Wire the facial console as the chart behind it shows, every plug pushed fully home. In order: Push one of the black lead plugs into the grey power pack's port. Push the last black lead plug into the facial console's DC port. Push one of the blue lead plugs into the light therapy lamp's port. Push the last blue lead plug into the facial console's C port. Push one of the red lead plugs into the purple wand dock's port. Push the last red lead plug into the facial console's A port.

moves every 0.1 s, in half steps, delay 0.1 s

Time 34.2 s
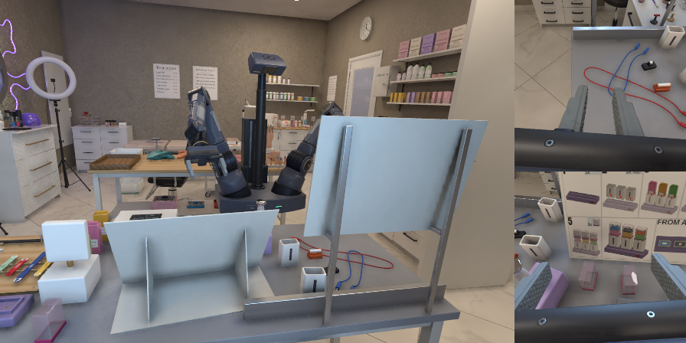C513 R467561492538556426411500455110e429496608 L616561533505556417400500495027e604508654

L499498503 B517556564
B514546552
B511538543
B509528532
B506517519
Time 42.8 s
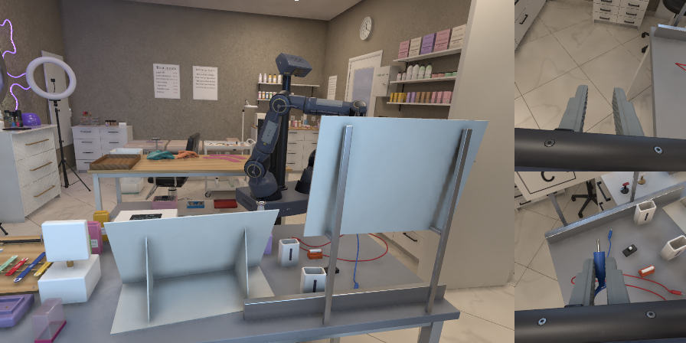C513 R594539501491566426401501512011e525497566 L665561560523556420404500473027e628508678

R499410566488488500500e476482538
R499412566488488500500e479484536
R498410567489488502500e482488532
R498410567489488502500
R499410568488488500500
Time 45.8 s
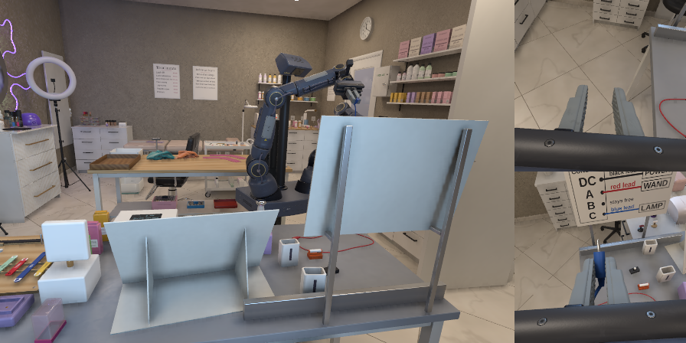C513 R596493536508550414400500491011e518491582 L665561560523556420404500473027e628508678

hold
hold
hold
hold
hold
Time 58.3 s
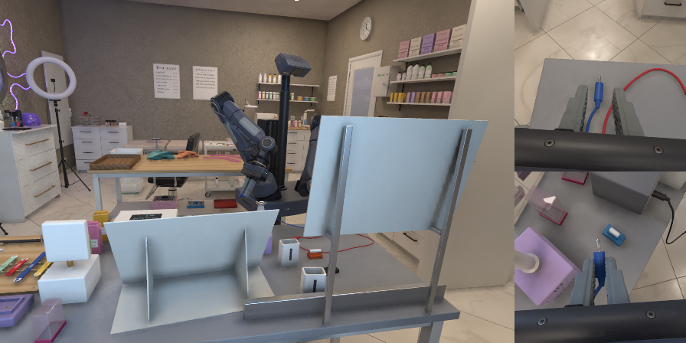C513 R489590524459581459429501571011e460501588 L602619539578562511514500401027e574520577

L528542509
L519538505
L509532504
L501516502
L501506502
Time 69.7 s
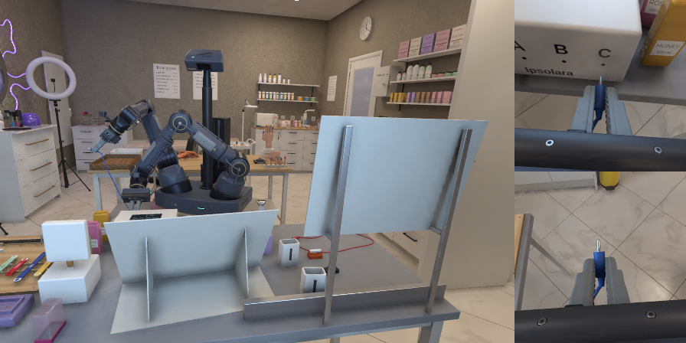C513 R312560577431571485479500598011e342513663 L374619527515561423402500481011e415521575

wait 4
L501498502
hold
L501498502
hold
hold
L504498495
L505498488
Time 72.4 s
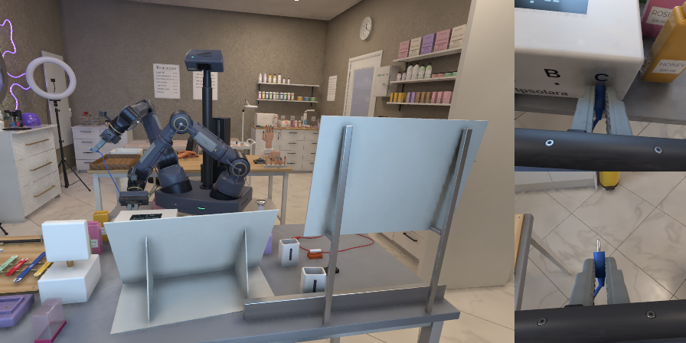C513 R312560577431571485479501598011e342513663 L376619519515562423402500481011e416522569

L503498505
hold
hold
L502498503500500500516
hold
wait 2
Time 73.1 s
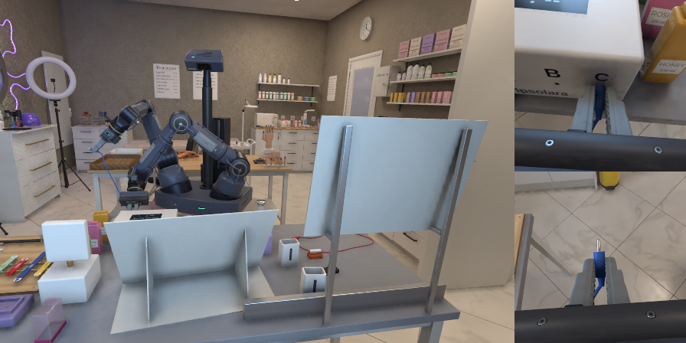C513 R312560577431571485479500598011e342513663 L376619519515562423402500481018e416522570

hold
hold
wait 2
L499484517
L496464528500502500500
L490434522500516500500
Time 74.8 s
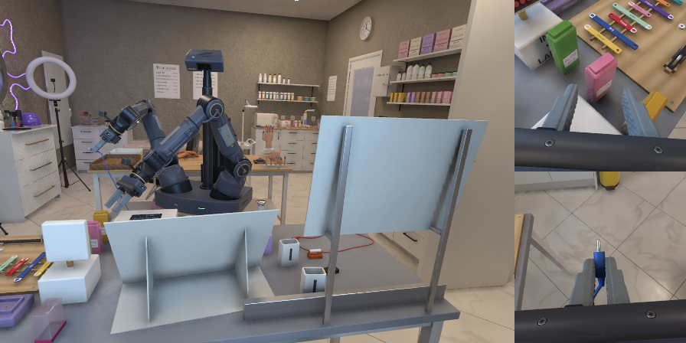C513 R312560577431571485479501598011e342513663 L372594483444563446430500572048e454506548

L507500391497562507500
L507504398497560507500
L505510404496556509500
L501518423498544508500
L497522441500530507500
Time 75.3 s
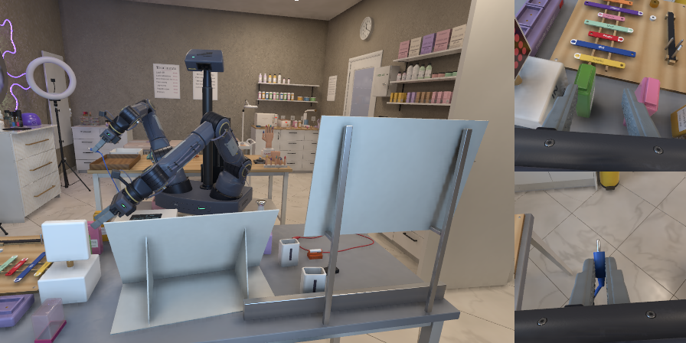C513 R312560577431571485479501598011e342513664 L373597457422559479474500597048e459526526

L495512473499516505500
L499504491
hold
hold
hold
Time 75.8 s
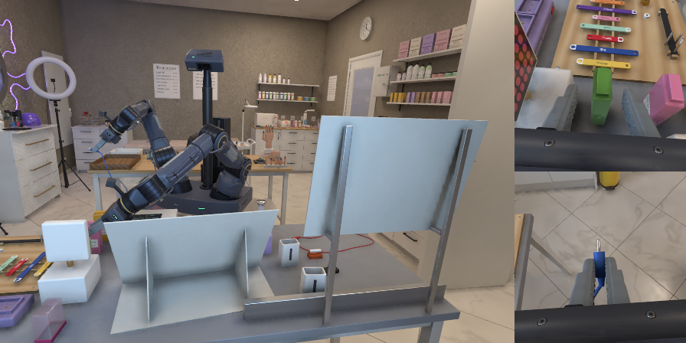C513 R312560577431571485479500598011e342513664 L372599453419557485481500598048e458532522

hold
L488514500
L474530499500498500500
L467542499
L466540497499496498500
L470532497
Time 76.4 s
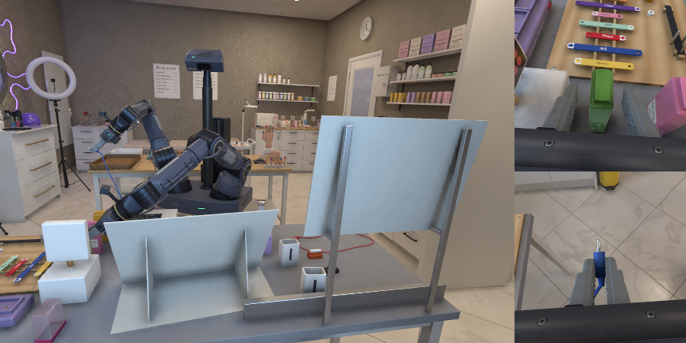C513 R312560577431571485479500598011e342513663 L366607453420557483480500598048e453539521

L476522498500498500500
L490512499
L497504499
hold
L502498503500500500460
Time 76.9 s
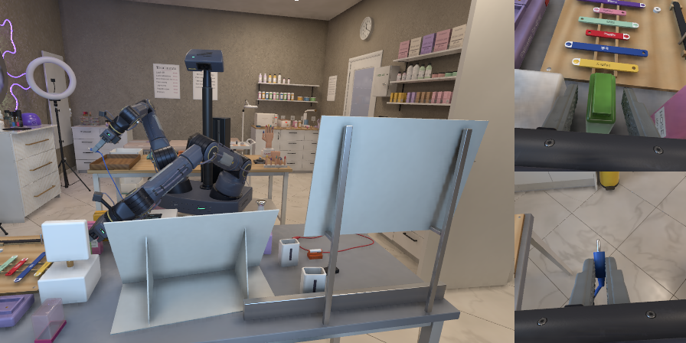C513 R312560577431571485479500598011e342513664 L362610452420558483479500598048e450542520

L502498503500500500460
L501498502500500500460
L503498501500500500460
L503498501500500500473
hold
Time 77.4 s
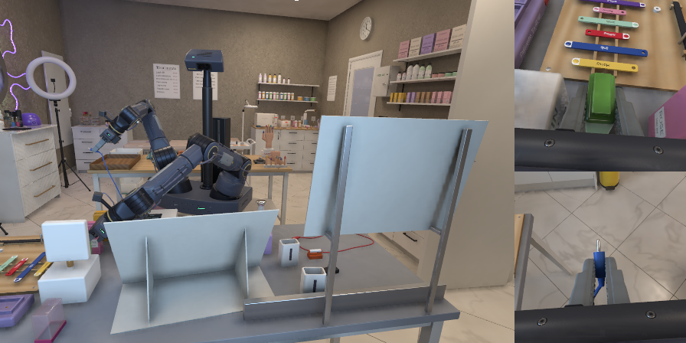C513 R312560577431571485479500598011e342513664 L362610452420558483479500598026e450542520

L503496501
L503492501
L503484501
L503472501
L503460501
L503458501
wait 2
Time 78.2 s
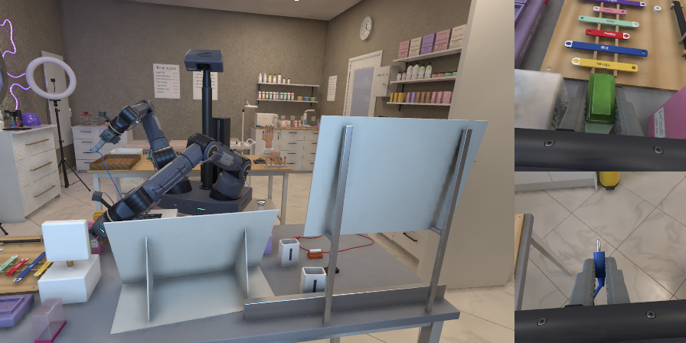C513 R312560577431571485479500598011e342514664 L362610452421558483479500598026e450541521

hold
hold
hold
R519502489500492500500 L518456508
R535504472499486503500 L533442513
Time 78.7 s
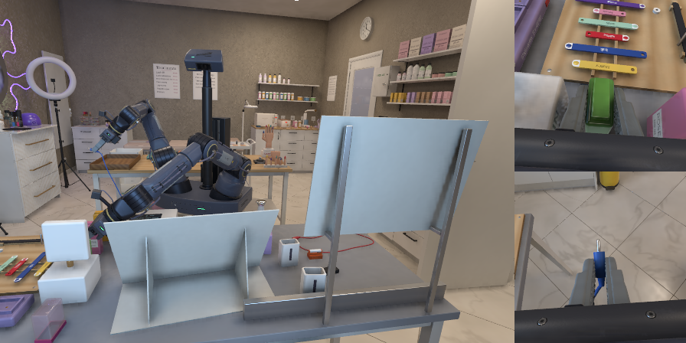C513 R312560577431571485479500598011e342514664 L362608452421559483479500598026e449540521

R552502462498480504500 L553424522
R564500455498474504500 L571416530
R484496521500508500500 L506496506502502503500
hold
hold
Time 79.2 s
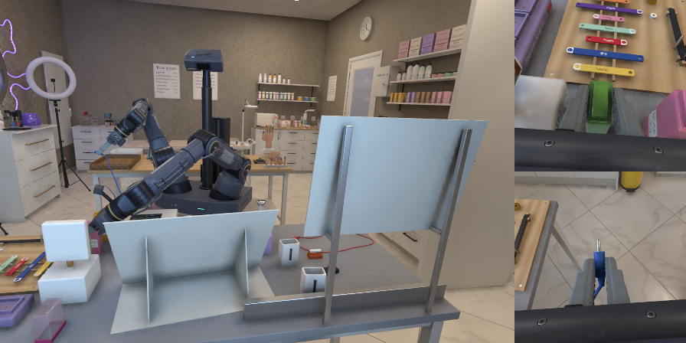C513 R316560573431570481473500596011e342512662 L363604452420557483479500598026e451538521

hold
hold
hold
hold
hold
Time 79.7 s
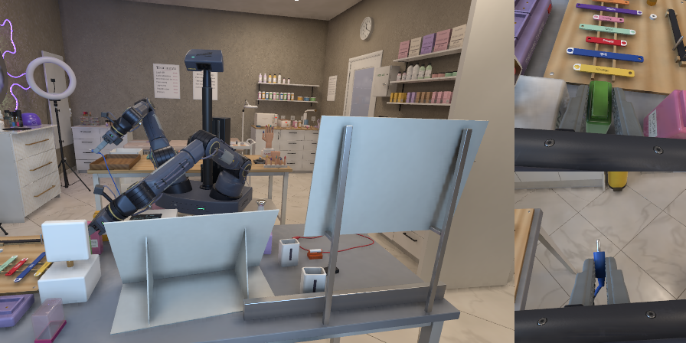C513 R315560574431570481474500597011e343512662 L363604452420557483479500598026e451538522

hold
L507500508501502502520
hold
hold
hold
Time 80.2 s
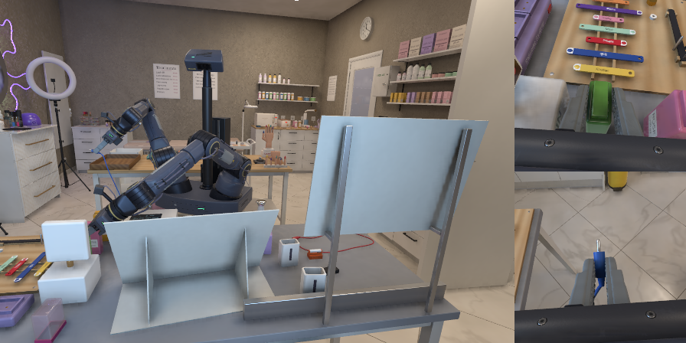C513 R315560574431570481474500597011e343512662 L363603453419557483479500598037e452537522

hold
hold
hold
L516498504
L534496506499498498500
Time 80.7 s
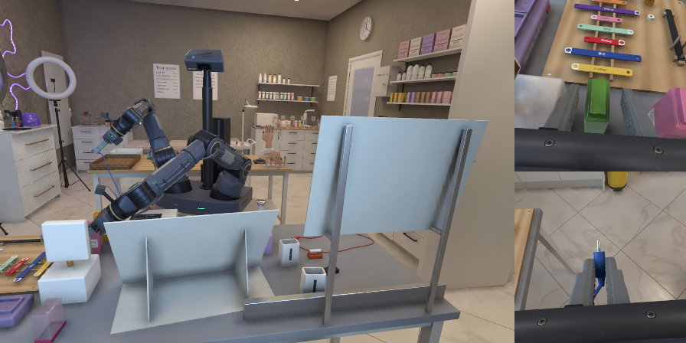C513 R315560574431570481474500597011e343512662 L364604453419557484480499598046e453538521

L551496507501492497500
L560500511501488495460
L559506509502480492460
L552512506505472488460
L539520503506468487500
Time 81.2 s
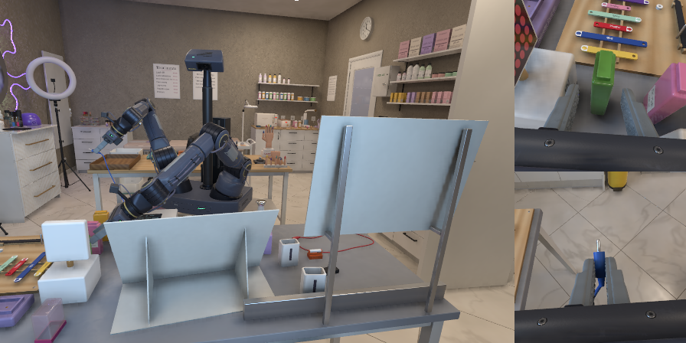C513 R315560574431570481474500597011e343512662 L376605455423560477471500596046e460530523

L528524500506466487460
L520528495507466489471
L512528493507466489500
L505532492507466489500
L499534491507466489500
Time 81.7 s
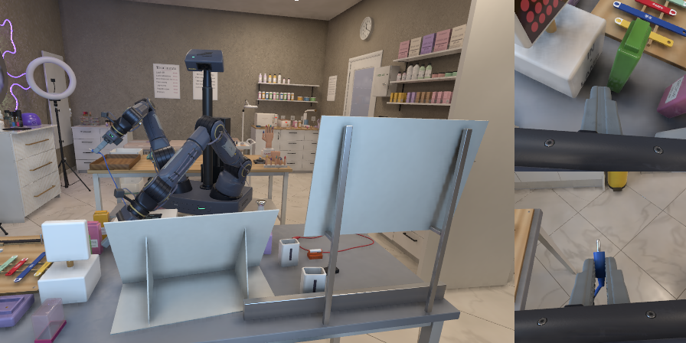C513 R316560574431570481474500597011e343512661 L383612454440569460443499582000e452524530

L495536487508466490500
L488536484507468491500
L486530480504476495500
L488520479502486496500
L495510484
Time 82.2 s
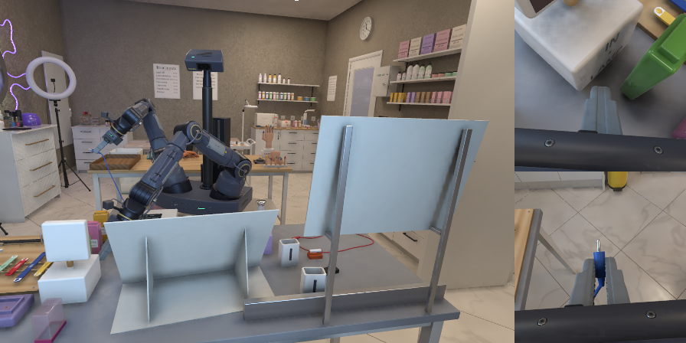C513 R315560574431570481474500597011e343512661 L380621450458576450423499564000e430532538

L500502496500498500500
hold
L501498502
hold
hold
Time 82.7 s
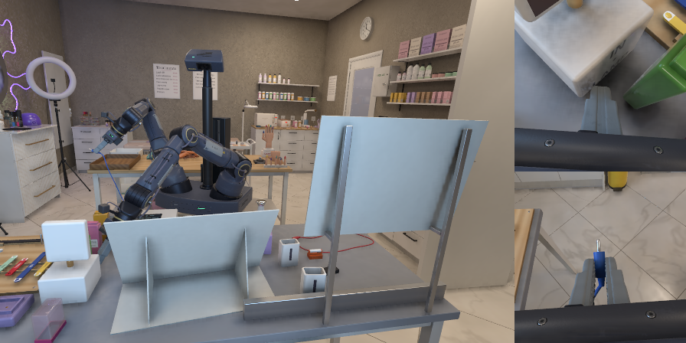C513 R315560574431570481474500597011e343512661 L379622448460577450421499561000e427535538

L504498495
L507498489
L510498485
L511498484
L516498476
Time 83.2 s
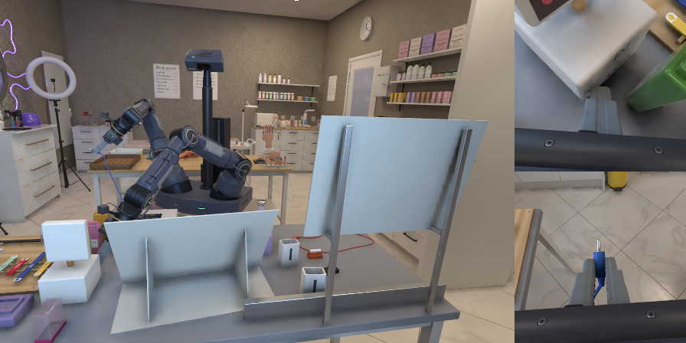C513 R315560574431570481474500597011e343511662 L379622446460577451421499562000e428536537

L519498470
L517498474
L516498476
L513498483
L509498488
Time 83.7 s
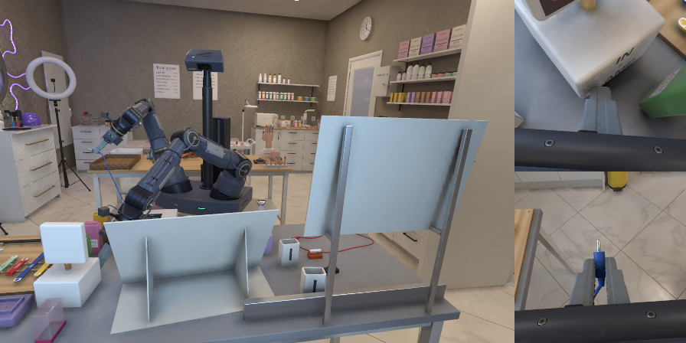C513 R315560574431570481474500597011e343511661 L382622442460577451422499562000e429538534

hold
hold
L511500487
L517500481
L522500475
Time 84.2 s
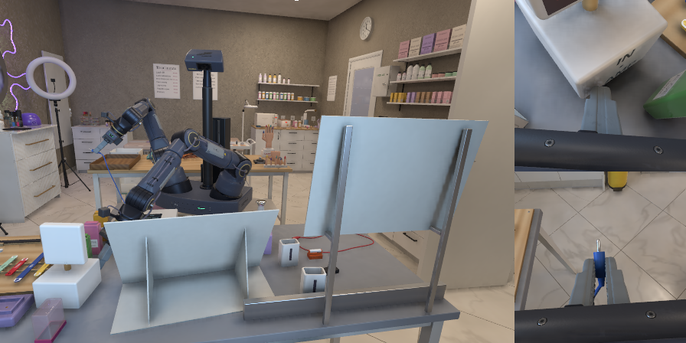C513 R315560574431570481474500597011e343511661 L383622441460577451422499562000e430538534

L523500472
L520500472
R503498501 L519500473
L515500482
L516500484
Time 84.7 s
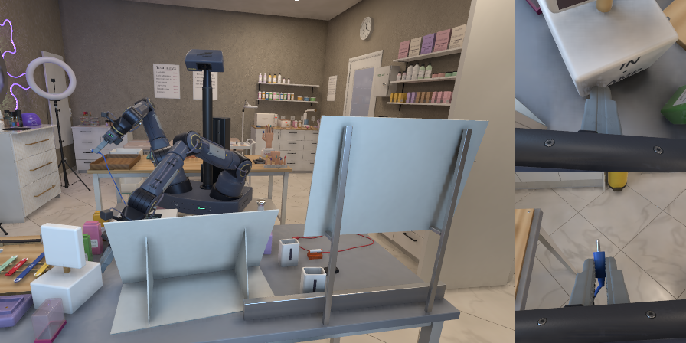C513 R315560574431570481474500597011e343511661 L387622436460577451422499562000e433540530

hold
hold
hold
hold
L514482503
L524460513
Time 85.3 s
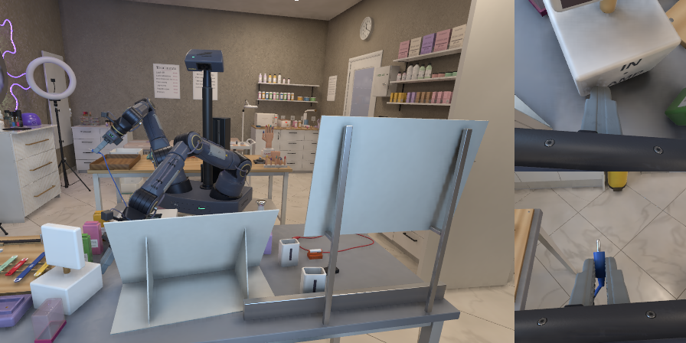C513 R315560574431570481474500597011e343511661 L388622435460577451422499562000e434539530

L540436532497504502500
L556428548495510503500
L574418558495516503500
L582420563496518505527
L588416566496520505500
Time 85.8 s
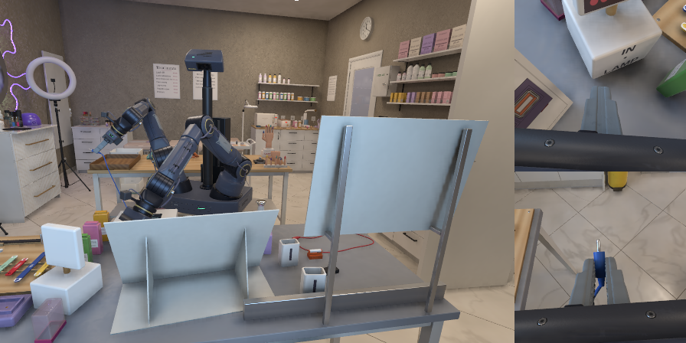C513 R316560574431570481474500597011e343512661 L400607443456575450425500566000e446521535

L590418570496522505500
L590422570497522507500
L590424570497522507500
L591426571497522507500
L592428573495520508500
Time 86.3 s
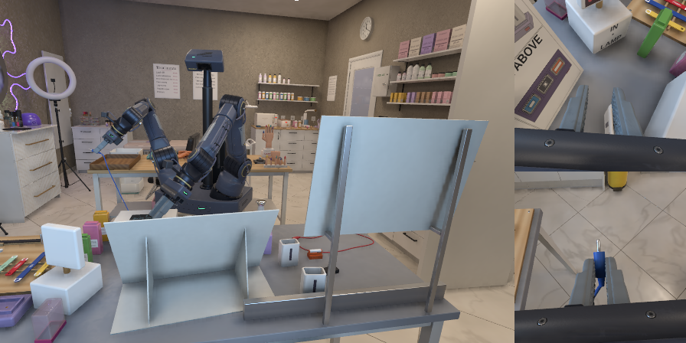C513 R316560574431570481474500597011e343511661 L425584463442569457440499580027e482500552

L590432572497520507500
L583436569497520507500
L569448557498516504500
L552460541499512503500
L530476524
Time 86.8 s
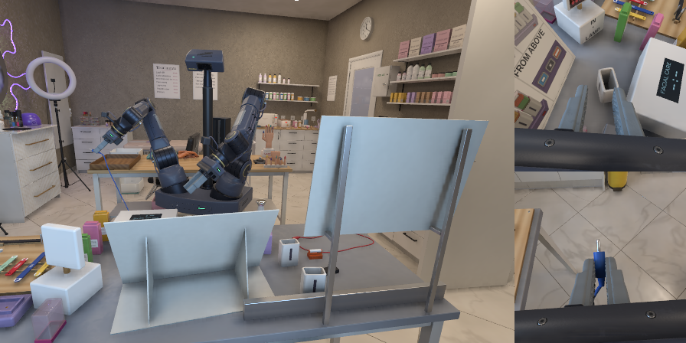C513 R316560574431570481474500597011e343511661 L446568479432564465454500589027e498495570

hold
L501500502
hold
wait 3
L498500501
hold
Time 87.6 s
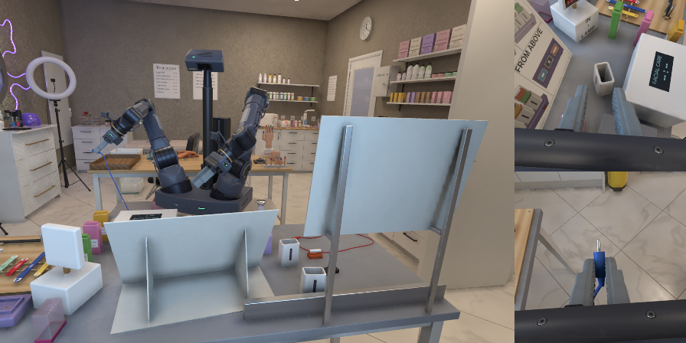C513 R316560574431570481474500597011e343511661 L448567481431564466455499589027e498495571

hold
hold
hold
B499503507
B498508520
B496514534
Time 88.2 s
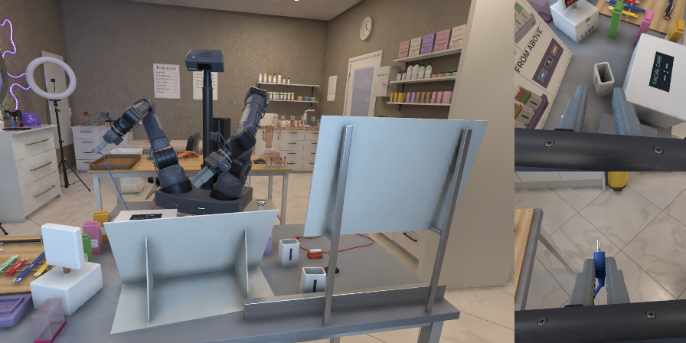C513 R317560572431570480472500596011e343512659 L450567481432565465454499589027e501495572

L505498501 B493519547
B491523558
B490526567
B489529574
B489529575
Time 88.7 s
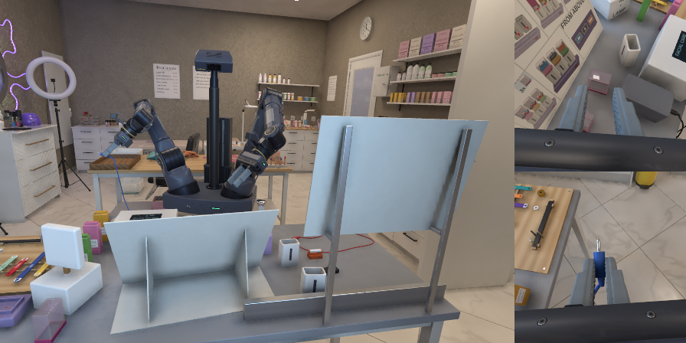C513 R338560554436570468456500590011e348512645 L485566488439564454439499579027e518495585

B489529575
B490528571
B491525563
B492521553
B494517542
